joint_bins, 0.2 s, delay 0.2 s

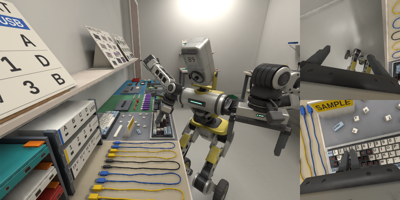R joints 145 14 -119 114 -63 80 128, 371 -88 857, 30 -31 -90, -73 -68 0, 7. L joints 150 55 -126 90 -58 106 -140, 400 340 954, 0 0 -100, 19 -98 0, 110. Torso joints 164. Base. Camera 865 384 1239, -64 -68 -35, -72 69 -4

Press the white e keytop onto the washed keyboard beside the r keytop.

126 127 127 130 126 126 130 1 128 128 128 128 128 128 128 255 128 128 128 128
